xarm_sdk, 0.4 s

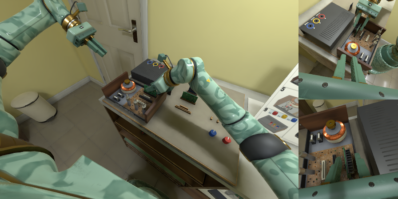R 524 176 926, 13 69 -71, 98 -17 0, 32. L 521 414 1050, 12 -69 -71, -98 -17 0, 14. Base. Head 24 49. Camera 183 32 1264, 59 27 -76, 41 -91 0
right.set_servo_cartesian([523.9, 175.9, 925.5, 179.6, -44.9, 80.3])
right.set_gripper_position(249)
left.set_servo_cartesian([521.4, 414.1, 1049.8, 179.9, -44.8, -79.9])
left.set_gripper_position(107)
base.move(0.0, 0.0, 0.0)
head.move(24.0, 49.4)

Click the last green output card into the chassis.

right.set_servo_cartesian([525.4, 170.9, 944.2, 179.8, -44.9, 80.2])
right.set_gripper_position(248)
left.set_servo_cartesian([521.3, 414.1, 1049.5, 179.9, -44.8, -79.9])
base.move(0.0, 0.1, 0.0)
